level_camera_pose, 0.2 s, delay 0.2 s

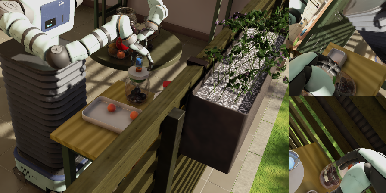R 36 696 1214, -1 100 1, 96 1 -29, 66, tips 13 0 105, 18 78 105, 4 78 105. L 33 734 1434, 0 100 0, 69 0 73, 50, tips 12 -8 105, 18 -70 105, 4 -71 106. Base. Camera 939, 4 58 82, 100 -8 0
R509674553499600501596501471066t500500500i500500500m500500500 L508684609500600500569500573050t500500500i500500500m500500500 B500500500

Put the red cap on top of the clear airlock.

R510687532500600501585500448066 Li500501500
